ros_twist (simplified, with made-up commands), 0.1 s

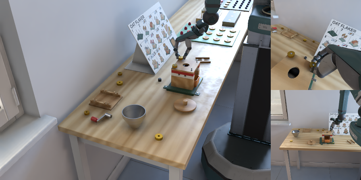R 264 -385 132, 35 0 -94, -2 -100 -1, 12, tips 13 30 123, 22 60 127, 3 54 123. Base. Camera 1603 64 849, -74 -40 -54, -45 89 -5

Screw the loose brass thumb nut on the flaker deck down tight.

twist: {linear: {x: 0.000, y: 0.000, z: 0.000}, angular: {x: 0.00, y: 0.00, z: 0.00}}
gripper: {position: 0.001}
thumb: {thumb_x: -0.060, thumb_y: -0.171, thumb_z: 0.090}
index: {index_x: 0.014, index_y: 0.152, index_z: 0.090}
middle: {middle_x: -0.006, middle_y: 0.037, middle_z: 0.019}
cmd_vel: {linear: {x: 0.000, y: 0.000}, angular: {z: 0.00}}
